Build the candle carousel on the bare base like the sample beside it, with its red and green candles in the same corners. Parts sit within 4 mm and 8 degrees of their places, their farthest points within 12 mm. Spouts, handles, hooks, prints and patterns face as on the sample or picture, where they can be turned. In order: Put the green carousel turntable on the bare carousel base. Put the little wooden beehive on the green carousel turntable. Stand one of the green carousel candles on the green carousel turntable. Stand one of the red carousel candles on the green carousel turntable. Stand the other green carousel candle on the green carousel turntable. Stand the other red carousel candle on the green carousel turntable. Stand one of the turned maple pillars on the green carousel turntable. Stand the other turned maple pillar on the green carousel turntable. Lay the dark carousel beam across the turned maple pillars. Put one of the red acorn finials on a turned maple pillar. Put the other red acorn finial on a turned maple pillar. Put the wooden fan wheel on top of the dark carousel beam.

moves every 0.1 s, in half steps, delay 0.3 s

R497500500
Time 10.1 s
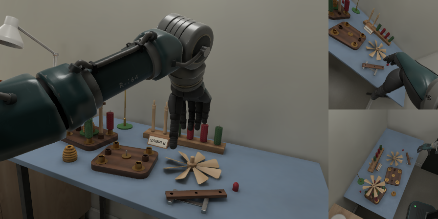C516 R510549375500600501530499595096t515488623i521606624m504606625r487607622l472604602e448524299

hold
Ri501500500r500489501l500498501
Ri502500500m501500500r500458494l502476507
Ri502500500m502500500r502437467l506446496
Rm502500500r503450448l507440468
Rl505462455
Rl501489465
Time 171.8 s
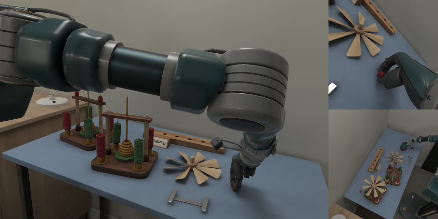C516 R562607418500600500514500599012t515532624i524559625m506558625r490540561l479539555e527516332

R485458504t501508498r500501498l500501498e500474490
R466438511i499496498
R449426522m500495498r499501499l500501499
R437422526t501509497
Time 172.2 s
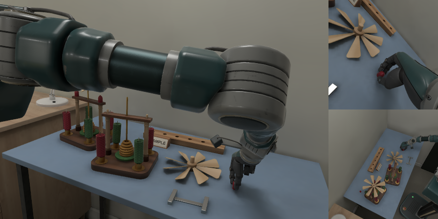C516 R561603418500600500514500599012t515532624i524559625m506558625r491540558l479540552e527513330

R430420527500498500500t501510497i499495499r499501499
R425422528r500502499
R425422530500496500500
R425424530500494500500
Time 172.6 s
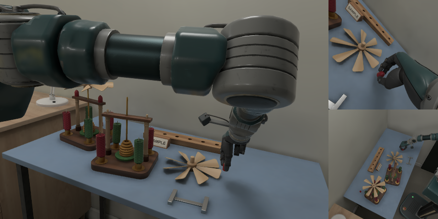C516 R549588423501600500513500599011t515532624i524559625m506558625r490541557l478541551e526505326

R423426532
R420428531498494501500
R419430532498492501500
R417432534501492502500
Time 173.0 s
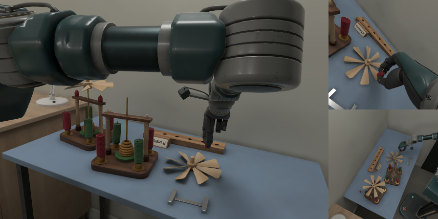C516 R536574428501600500510499599011t515532624i524558625m506558625r490543556l478541551e526501325

R414434533501492502500
R412440533500492500500
R409448535500492500500e503466546
R404458539500492500500
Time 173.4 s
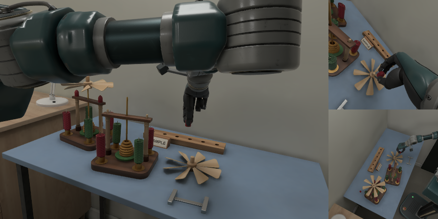C516 R517558436500600500505500600011t515532624i524558625m506558625r490543556l478541551e527496330

R403474537500494500500
R410498534500494500500
R425518528
R451530518e502502539
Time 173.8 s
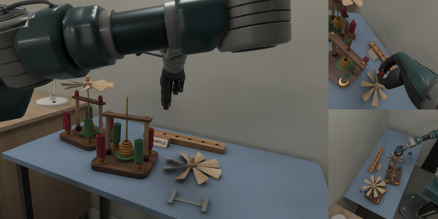C516 R498549443501600500500500600011t515532624i524558625m506558625r490543556l478541551e527489342

R476528508501498502500e500504520
R491518502
hold
hold
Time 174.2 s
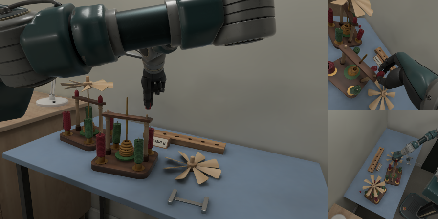C516 R487554447500600500497500600011t515532624i524558625m506558625r490543556l478541551e527488351

Rt500510497m500494498
R497502500t501517494i498491496m499491496
R497506500t501521493i498489496m499489495
R497510500t502522493i498489496m499488495
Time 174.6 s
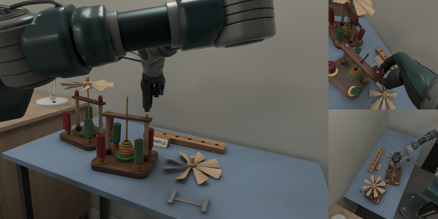C516 R487555447500600500497500600011t515532624i524558625m506558625r490543556l478541551e527489351

R497512500t502521492
R497512500
R498510501t502521492m500489494
R498510501
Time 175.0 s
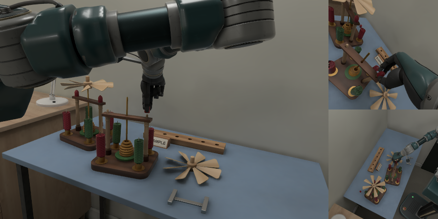C516 R487557447500600500497500600009t515533624i524557625m506558625r490543556l478541551e527490352

R498510501
R497510502
R496512501
R497514500
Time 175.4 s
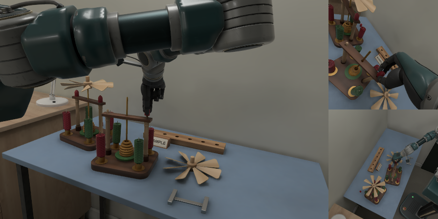C516 R487559447500600500497500600009t515533624i524557625m507558625r490543556l478541551e528491352

R497516500499500498500
R499518498
R497518500
R499514498
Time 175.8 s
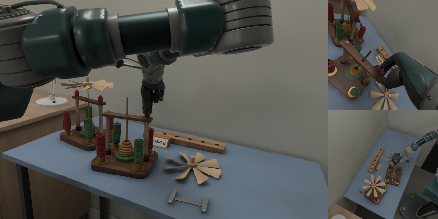C516 R487561448500600501497499600009t515533624i524557625m507558625r490543556l478541551e528492353

R497500500500500500500
hold
R496500498
hold
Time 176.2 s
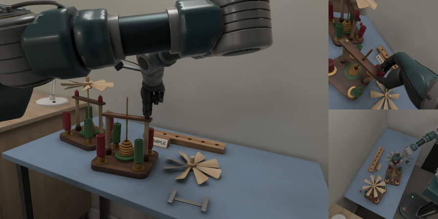C516 R487562448501600501497499600009t515533624i524557625m507558625r490543556l478541551e528492353

hold
hold
Rt501516495i498492497m499491496
Rt500505499i499497499m500497499
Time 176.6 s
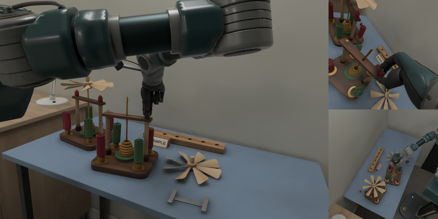C516 R487561448500600501497499600010t515533624i524557625m506558625r490543556l478541551e528492353

Rt500499500i500501500m500501500
Rt500499500
Rt500499500i500502500m500502500
Rt500498500i500502500m500503500
Ri500503500m500503500
R497500500t500498500
R497496500t500500499i500502500m500502500r500499502l500499501
R497486500t500501500i500502500r500498504l500499504
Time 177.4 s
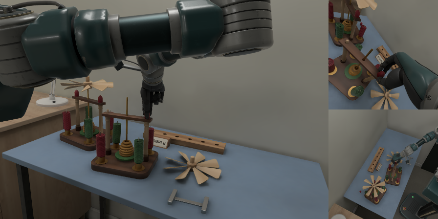C516 R487562448500600500497500600017t515530624i524561625m506562625r490543556l478541551e528492353

R497474500r500499503l500499503
R499470498498500501500i499501500r500499506l501499505
R499472498l501499504
R499482498r500499505l501499504
